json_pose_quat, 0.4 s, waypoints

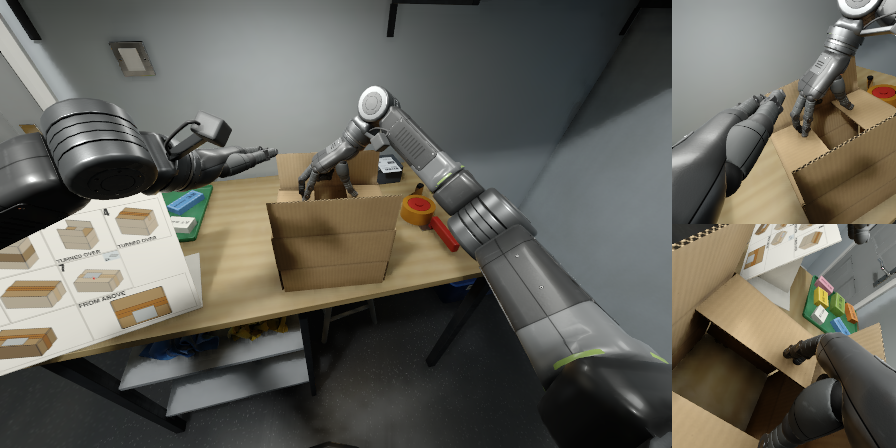R 600 -139 201, 1 0 -100, 15 99 0, 96, tips 15 -16 120, 23 106 124, 6 107 125, -10 40 66, -22 39 60. L 481 11 296, 6 -42 -90, -94 27 -19, 30, tips 55 -104 75, 27 -143 97, 4 -153 102, -18 -145 97, -40 -123 85. Base. Head -15 38. Camera 102 -22 557, 72 -20 -66, -25 -97 1
{"right": {"position": [0.600, -0.139, 0.201], "rotation": [0.004, 0.074, 0.997, -0.002], "gripper": 0.096, "thumb": [0.015, -0.016, 0.120], "index": [0.023, 0.106, 0.124], "middle": [0.006, 0.107, 0.125], "ring": [-0.010, 0.040, 0.066], "little": [-0.022, 0.039, 0.060]}, "left": {"position": [0.481, 0.011, 0.296], "rotation": [0.100, 0.573, -0.790, 0.194], "gripper": 0.030, "thumb": [0.055, -0.104, 0.075], "index": [0.027, -0.143, 0.097], "middle": [0.004, -0.153, 0.102], "ring": [-0.018, -0.145, 0.097], "little": [-0.040, -0.123, 0.085]}, "base": [0.000, 0.000, 0.000], "head": [-0.255, 0.671]}

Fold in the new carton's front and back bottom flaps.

{"right": {"position": [0.600, -0.140, 0.199], "rotation": [0.003, 0.079, 0.997, -0.001], "middle": [0.006, 0.107, 0.126], "little": [-0.021, 0.039, 0.060]}, "left": {"position": [0.471, 0.011, 0.282], "rotation": [-0.035, 0.514, -0.830, 0.213], "thumb": [0.056, -0.103, 0.074], "middle": [0.004, -0.154, 0.102], "little": [-0.040, -0.124, 0.084]}, "head": [-0.255, 0.672]}
